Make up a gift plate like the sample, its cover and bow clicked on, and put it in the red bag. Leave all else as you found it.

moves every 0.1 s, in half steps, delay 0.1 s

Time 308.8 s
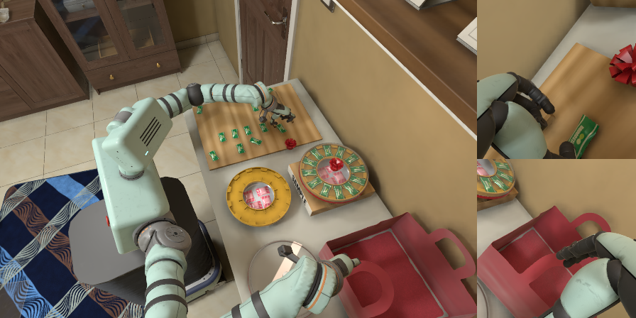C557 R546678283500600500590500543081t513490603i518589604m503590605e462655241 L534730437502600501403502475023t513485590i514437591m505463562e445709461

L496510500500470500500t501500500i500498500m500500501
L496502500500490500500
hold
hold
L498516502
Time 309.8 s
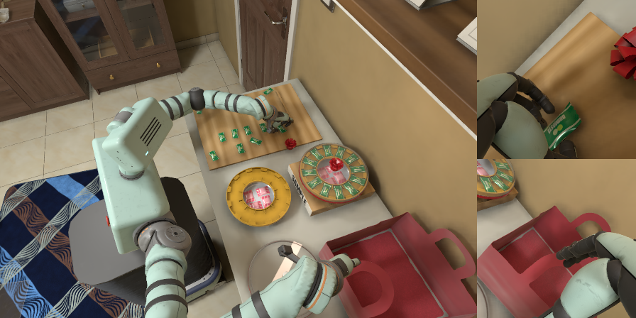C557 R546678283500600500590500543081t513490603i518589604m503590605e462655241 L534740438502600501412502452022t514485590i514436591m505463562e446713459

Lt500496500i500505500
Li500505500
hold
hold
Lt500500499
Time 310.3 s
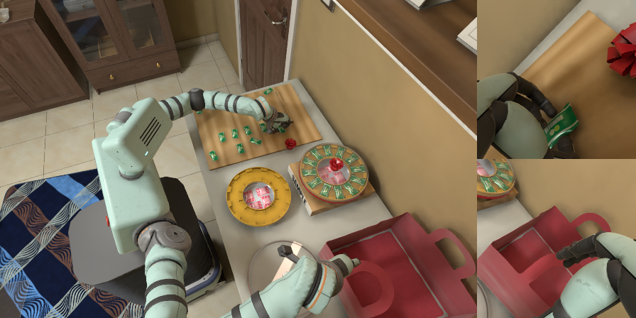C557 R546678283500600500590500543081t513490603i518589604m503590605e462655241 L534741438502600501412502452015t514480590i514443591m505463562e446713459

L498494500t500498500i500503499m500500497
L496476498500502500500
L494456490500506500500t501496500i501504499
L481454466500510500500m500500497
L466462439500514502500t501496499i501505499
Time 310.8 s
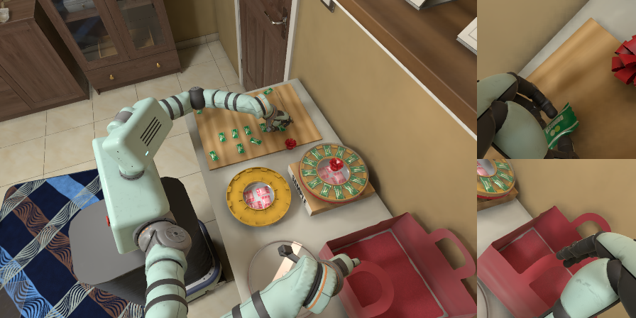C557 R546678283500600500590500543081t513490603i518589604m503590605e462655241 L534736437502600501411502454014t514480591i514444591m505463559e446711459

L458468415500520502500m500500497
L453474401498522502500m500500497
L449476395498522502500
L447476393498522502500
L447478393498522502500
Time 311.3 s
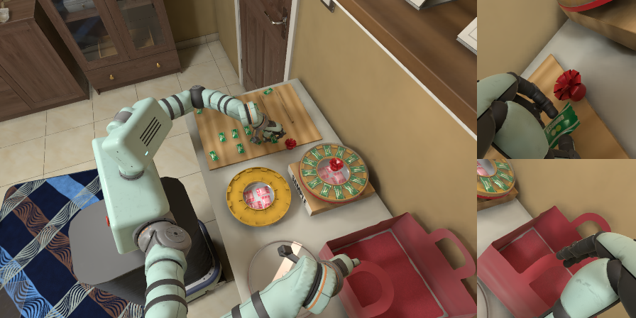C557 R546678283500600500590500543081t513490603i518589604m503590605e462655241 L523728413501600501404502471013t515479591i515444592m505463555e449708457

L449478395500522502500e529488465
L451480401500520502500
L454484407498518502500
L464506429498516502500
L475524453498514502500
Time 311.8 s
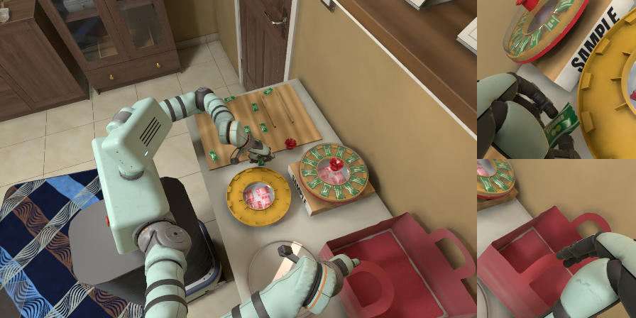C557 R546678283500600500590500543081t513490603i518589604m503590605e462655241 L509724385500600501400500490013t515479591i515444592m505463555e457703448

L485520476
L494504494500502500500
hold
hold
hold
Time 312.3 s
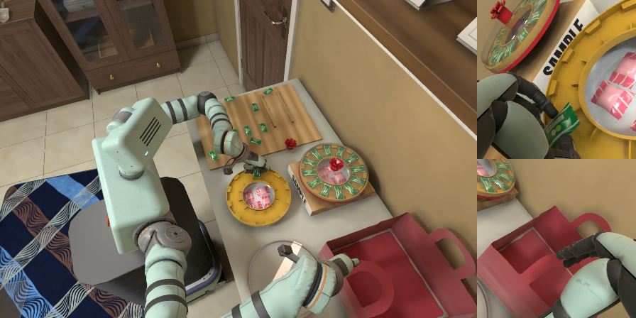C557 R546678283500600500590500543081t513490603i518589604m503590605e462655241 L506728378500600500400500497013t515479591i515444592m505463555e458705445

hold
hold
L498496502
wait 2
L498506502
L498516502498498498500
L498518500
L498514500t499497499i500503499
